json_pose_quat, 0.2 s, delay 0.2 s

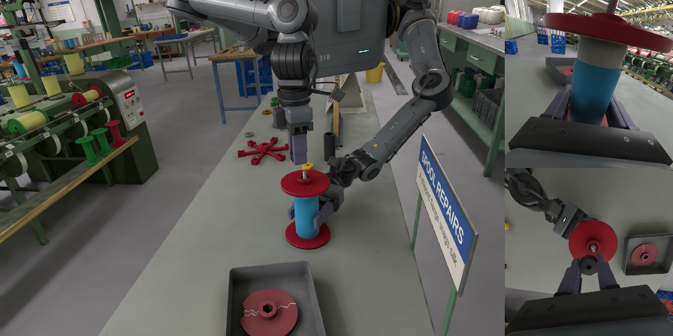R 493 -295 222, 0 0 -100, 100 -5 0, 30. L 512 -293 62, 65 -75 -10, -75 -66 0, 61. Base. Camera 1118 -473 544, -88 10 -47, 18 98 -12
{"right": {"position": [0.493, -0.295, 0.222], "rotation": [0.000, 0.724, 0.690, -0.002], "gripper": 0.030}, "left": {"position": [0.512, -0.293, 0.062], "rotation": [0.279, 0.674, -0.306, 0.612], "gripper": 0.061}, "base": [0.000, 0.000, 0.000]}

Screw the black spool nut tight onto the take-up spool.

{"right": {"position": [0.505, -0.286, 0.210], "rotation": [0.001, 0.723, 0.691, 0.000], "gripper": 0.000}, "left": {"rotation": [0.280, 0.675, -0.304, 0.611], "gripper": 0.051}}
